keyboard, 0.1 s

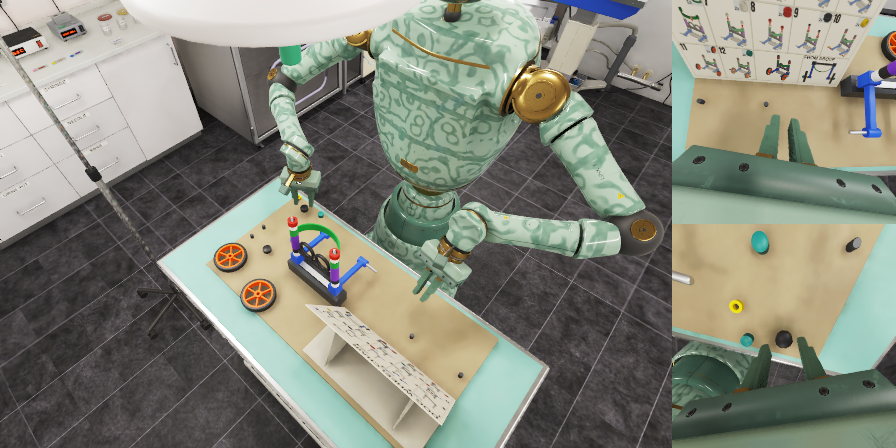R -121 909 811, 0 100 0, -97 0 23, 37. L 183 828 445, -42 85 -32, -60 0 80, 14. Base. Camera 958, -2 78 62, 100 2 0

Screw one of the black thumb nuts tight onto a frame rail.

R> f7
